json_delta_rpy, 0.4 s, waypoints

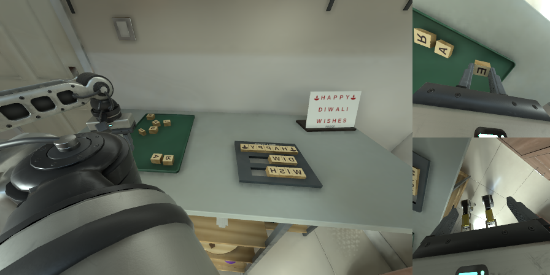R 386 -116 184, 0 0 -100, 0 -100 0, 110. L 91 523 73, 0 0 -100, -88 48 0, 33. Base. Head 52 37. Camera 93 68 391, 49 63 -61, 79 -62 0

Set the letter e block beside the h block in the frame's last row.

{"right": {"position": {"x": 0.1, "y": 0.1, "z": 0.0}}, "left": {"position": {"x": 139.1, "y": -53.2, "z": 2.6}, "rotation": {"roll": -0.2, "pitch": -0.5, "yaw": 23.8}, "grip": 0.18}}
